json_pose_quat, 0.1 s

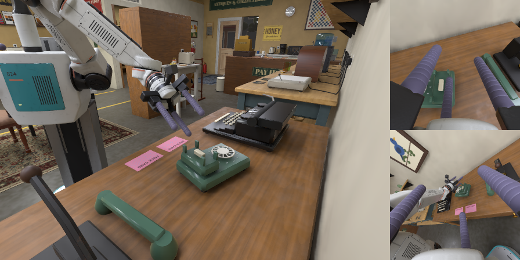R 454 119 448, 40 90 -20, 91 -41 -1, 116. L 558 580 212, 76 43 -48, 55 -82 14, 76. Camera 1025 516 405, -90 16 -41, 17 99 1
{"right": {"position": [0.454, 0.119, 0.448], "rotation": [0.348, -0.653, -0.418, -0.527], "gripper": 0.116}, "left": {"position": [0.558, 0.580, 0.212], "rotation": [0.089, -0.811, -0.286, -0.502], "gripper": 0.076}}

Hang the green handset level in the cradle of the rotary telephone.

{"right": {"position": [0.454, 0.118, 0.448], "rotation": [0.348, -0.652, -0.418, -0.528]}, "left": {"position": [0.591, 0.545, 0.209], "rotation": [0.075, -0.823, -0.322, -0.461]}}
